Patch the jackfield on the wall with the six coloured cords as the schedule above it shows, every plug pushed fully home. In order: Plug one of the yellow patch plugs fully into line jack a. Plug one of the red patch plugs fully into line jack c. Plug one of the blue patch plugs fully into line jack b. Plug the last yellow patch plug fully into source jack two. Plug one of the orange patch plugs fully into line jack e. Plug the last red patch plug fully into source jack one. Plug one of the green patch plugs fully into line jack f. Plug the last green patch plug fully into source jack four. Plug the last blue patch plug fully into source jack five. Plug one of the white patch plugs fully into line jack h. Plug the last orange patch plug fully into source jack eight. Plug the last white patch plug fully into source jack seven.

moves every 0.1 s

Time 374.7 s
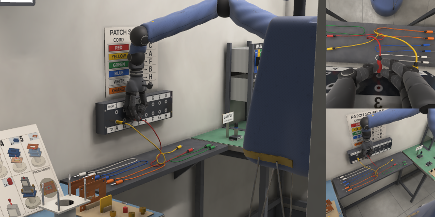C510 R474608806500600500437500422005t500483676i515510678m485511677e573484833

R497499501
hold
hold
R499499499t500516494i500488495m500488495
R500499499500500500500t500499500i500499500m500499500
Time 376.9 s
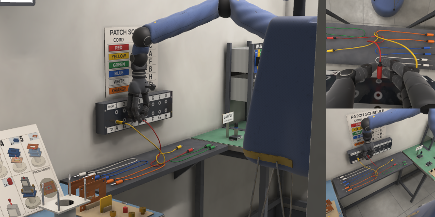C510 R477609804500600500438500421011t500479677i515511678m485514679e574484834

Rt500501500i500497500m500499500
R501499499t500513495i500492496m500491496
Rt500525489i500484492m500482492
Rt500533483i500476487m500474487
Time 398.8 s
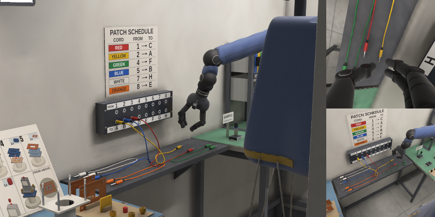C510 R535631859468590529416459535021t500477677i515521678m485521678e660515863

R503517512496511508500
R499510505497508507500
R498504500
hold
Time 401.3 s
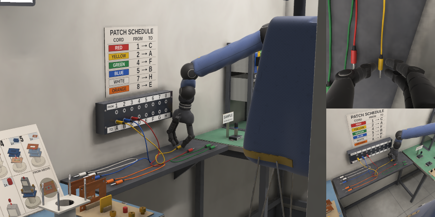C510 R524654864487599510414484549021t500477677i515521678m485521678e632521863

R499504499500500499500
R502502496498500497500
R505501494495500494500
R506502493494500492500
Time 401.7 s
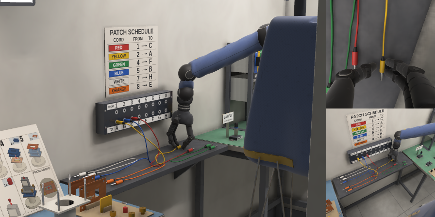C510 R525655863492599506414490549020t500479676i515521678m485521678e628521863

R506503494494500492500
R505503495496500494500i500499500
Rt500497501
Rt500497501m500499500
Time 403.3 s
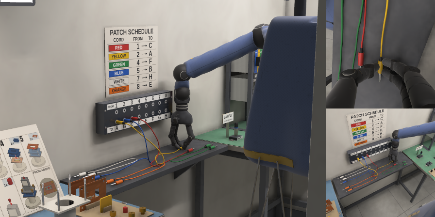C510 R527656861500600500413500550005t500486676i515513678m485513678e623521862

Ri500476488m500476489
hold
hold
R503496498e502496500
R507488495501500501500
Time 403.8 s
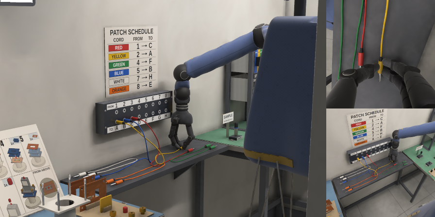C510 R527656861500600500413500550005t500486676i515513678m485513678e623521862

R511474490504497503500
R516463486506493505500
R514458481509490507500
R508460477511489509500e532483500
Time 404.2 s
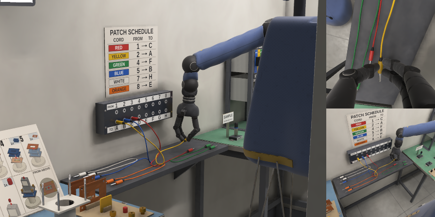C510 R532642856492599508410490541004t500486676i515513678m485513678e637514863

R497465473512488509500e519485499
R487470471511487508500e505487498
R479474469511486507500
R477476468511485507500
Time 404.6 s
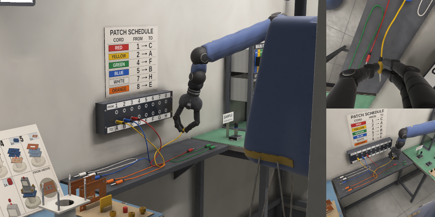C510 R527629845477595522406472520004t500486676i515513678m485513678e639507862

R477477468510485506500
R477478468509484504500e484490497
R476478469508483502500e479486495
R475477468507481500500e478486494
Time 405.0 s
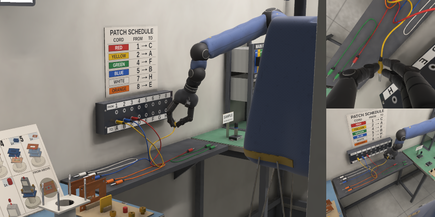C510 R517620832465589528406465493004t500486676i515513678m485513678e631502860

R474477469506481498500e477486493
R474477468505481497500e476485492
R475476469504481496500e476485491
R475476469503481494500e474483489
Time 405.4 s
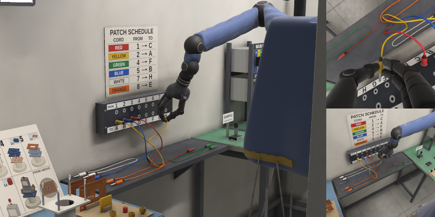C510 R506610819461589525411471464004t500486676i515513678m485513678e619494856

R475477469501483492500e470482487
R474477470500484490500e467481485
R473476470498484488500e465481482
R473476469497485487500e462482479
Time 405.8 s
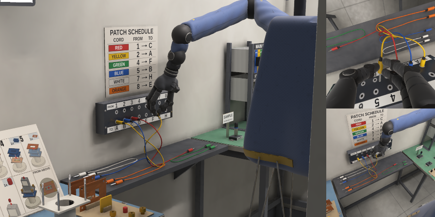C510 R495601806469594516420483443004t500486676i515513678m485513678e604485849

R473476469496486487500e459482476
R473477470496487486500
R470482472495488485500
R467489476495488486500
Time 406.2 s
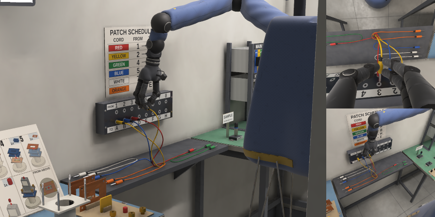C510 R483592794487599506430495428004t500486676i515513678m485513678e585477837

R468501488496490489500
R474512499497493492500
R484514505e478509489
R493509504500499499500
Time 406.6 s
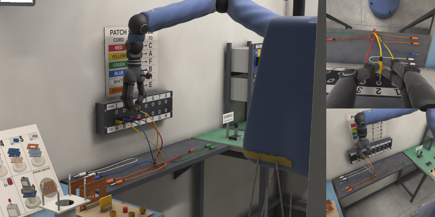C510 R472596792500600500438500421004t500486676i515513678m485513678e570479829

R498503502
R500500499
hold
hold
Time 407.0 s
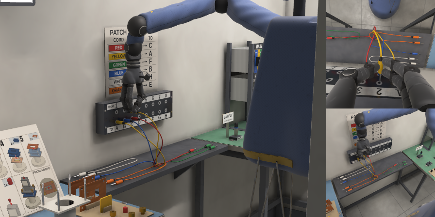C510 R471597793500600500438500421004t500486676i515513678m485513678e569480828

hold
Rt500529484m500475488
hold
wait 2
R500499499500501500500
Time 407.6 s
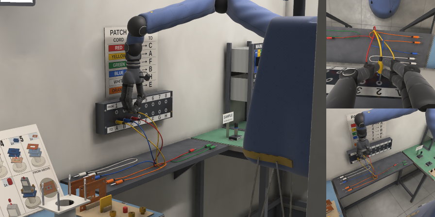C510 R471597793500600500438500421004t500486676i515513678m485513678e570480828

R499499501
R498499502500501500500
R496499502
R496499501
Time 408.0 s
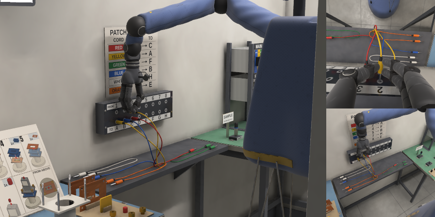C510 R470597794500600500437500422004t500486676i515513678m485513678e569480828

R496499501
R496499502
R496499502
R496499502
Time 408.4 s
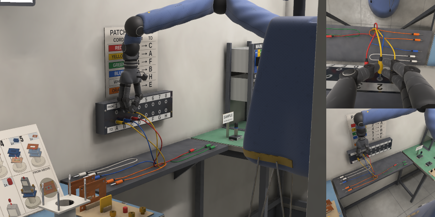C510 R468597795500600500437500422004t500486676i515513678m485513678e568480828

R496499502
R495498503
R495499503
R495499502
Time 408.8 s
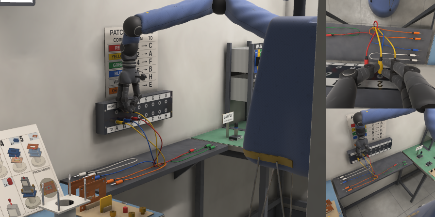C510 R467597797500600500437500422005t500486676i515513678m485513678e567481827

R496499502
hold
hold
R500499499
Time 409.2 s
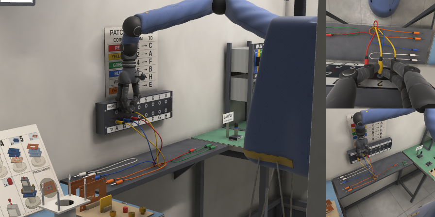C510 R467597797500600500438500422004t500486676i515513678m485513678e567481827

hold
hold
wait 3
Rt500519491i500483493m500484493
R500499498t500505499i500496499m500496499
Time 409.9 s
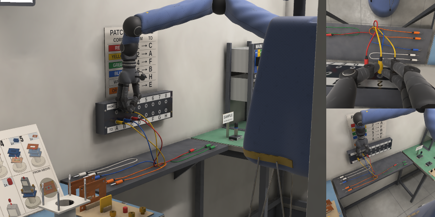C510 R467597797500600500437500422005t500486676i515513678m485513678e567481827

Rt500499500i500501500m500501500
R501499498t500498500i500502500m500502500
Rt500497499i500503499m500503499
R502500497t500496500i500505500m500505500
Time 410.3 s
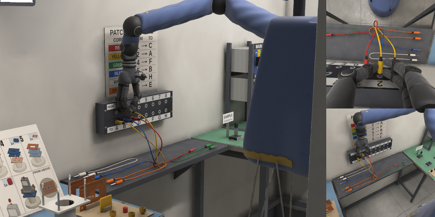C510 R467597796500600500437500422011t500483676i515516678m485516677e567481827

R504500495t500494500i500505500m500505500
R505500494500499500500
R505500494t500498500
R504500495
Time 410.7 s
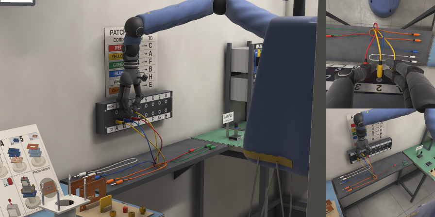C510 R469598795500600500438500421020t500478676i515520678m485520678e568481828

R502500497
hold
R500499498
hold
Rt500503500i500496500m500496500
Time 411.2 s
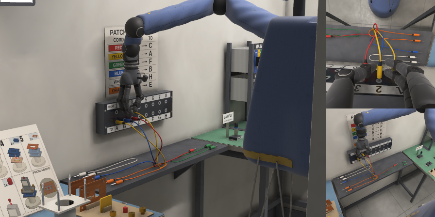C510 R469598794500600500438500422020t500478676i515520678m485520678e568481828

Rt500504500i500495500
Ri500495500m500496500
Rt500499500i500495500m500496500
Ri500495500m500496500
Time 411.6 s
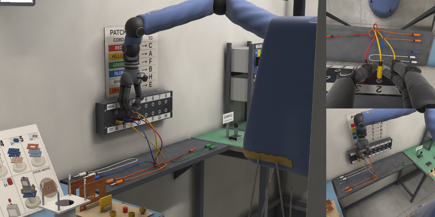C510 R469598794500600500438500422013t500480676i515514678m485516678e568481828

Ri500495500m500496500
Ri500494500m500499500
Ri500494500m500501500
Rt500511496i500492496m500492496
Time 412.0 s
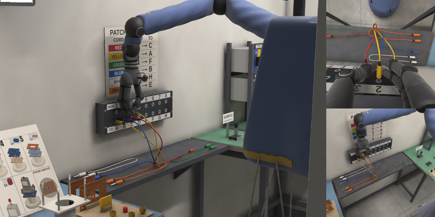C510 R469598794500600500438500421011t500479676i515509679m485514678e568481828

Rt500523490i500484491m500482492
R500499499t500531484i500477487m500475488
R498499500m500476489
R495499502
R492498505501500500500
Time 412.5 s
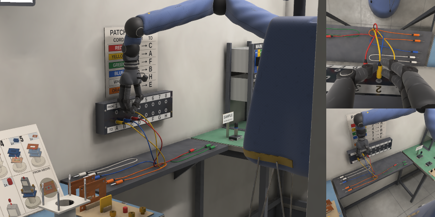C510 R469598794500600500438500421005t500482675i515508677m485512677e567482828

R490498507
R490499507
R493499505
R495499503
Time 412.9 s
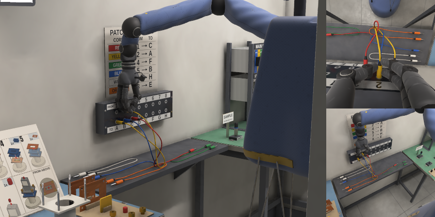C510 R467598796501600500438500421005t500482675i515509677m485512677e566482827

hold
hold
hold
hold
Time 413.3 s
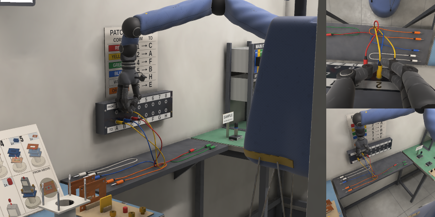C510 R467598796501600500438500421005t500482675i515509677m485512677e566482826

hold
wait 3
Rt500527487i500479489m500478490
R496499502t500517493i500490494m500488495
R497499501t500503499i500505499m500502499
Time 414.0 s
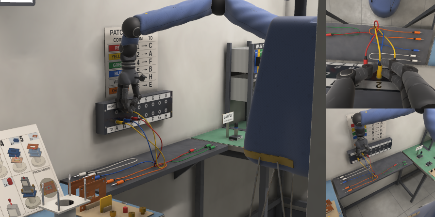C510 R467598796501600500438501422006t500482675i515509677m485512677e566482827

R498499501t500496502i500512501m500509501
R499499500t500495502i500512501m500509501
R502498496t500494501i500510501m500508501
R505494493t500497500i500504500
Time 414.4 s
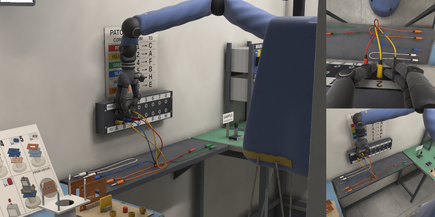C510 R466599797500600500438500421021t500478677i515521678m485521678e566482827

R508489492500499501500i500501500m500501500
R512484487502497504500t500501500i500499500m500499500
R514481480503494507500m500498500e518486506
R512485472505491510500e517486505
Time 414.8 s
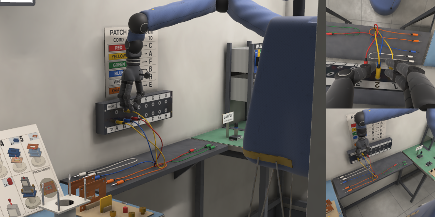C510 R470593792494600503442499419022t500477677i515522678m485522678e572477829

R508492468506489511500e512492504
R503501465506488512500e506498503
R499507465506487512500e500502501
R497510466506487512500e496503499
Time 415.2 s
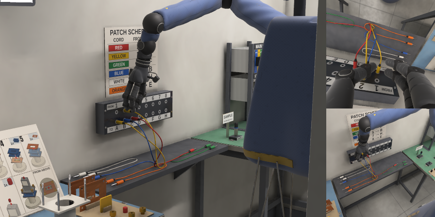C510 R472593778476597510457498410021t500478677i515521678m485521678e574474829

R497510467507486511500
R497510467507485510500
R497510467507485508500
R496511467506484506500
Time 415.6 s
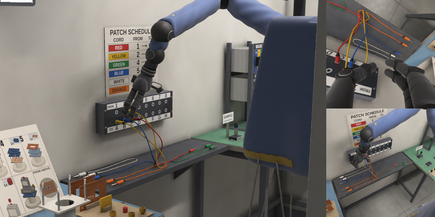C510 R470597765460591513477504403021t500478677i515521678m485521678e570475826

R496511467507483504500
R496512468507483502500e483504489
R496512469506483500500e482504487
R496514469506482499500e482507488
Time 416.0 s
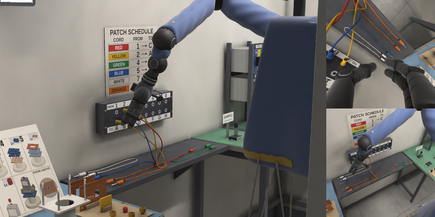C510 R467603751454588511502513401021t500478677i515521678m485521678e561477820

R496516470506482499500e481509488
R496518472506483498500
R496519473506483497500
R496521473506483495500
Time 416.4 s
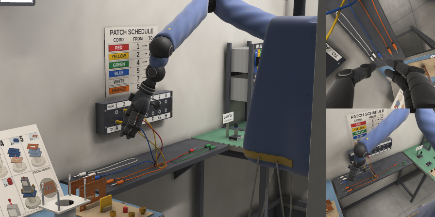C510 R465611740455589507528522407021t500478677i515521678m485521678e552480813

R496521474506484493500
R496523475507484492500e475509475
R496524477507485491500e474508471
R497524479507486490500
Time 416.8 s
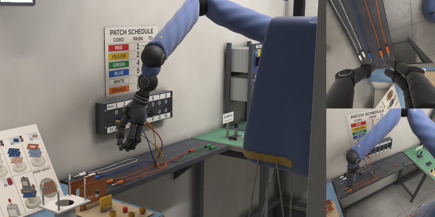C510 R464621729464593506552526419021t500478677i515521678m485521678e541483801

R496525480507487489500
R496525485507487489500
R496522491507487489500
R497516496506490491500
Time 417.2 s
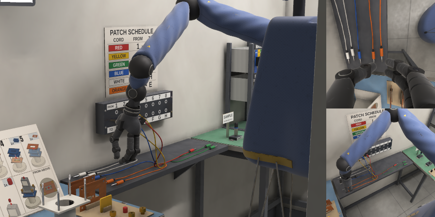C510 R462632724479597511571523433021t500478677i515521678m485521678e531488788

R498510498504493494500
R500504499502496497500
hold
hold
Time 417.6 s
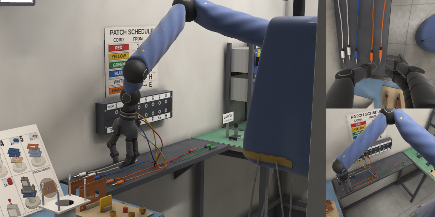C510 R462635724484598513577521439021t500478677i515521678m485521678e528489784

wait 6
R501499499
hold
R501499500
hold
